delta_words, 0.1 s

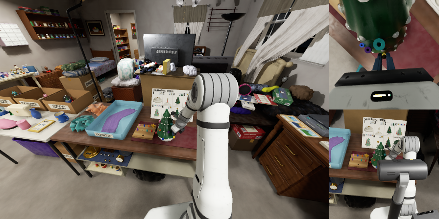R 73 615 574, -23 94 25, 75 0 66, 12. Camera 715, 0 57 82, 100 0 0

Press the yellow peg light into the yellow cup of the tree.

R down 4 close 12
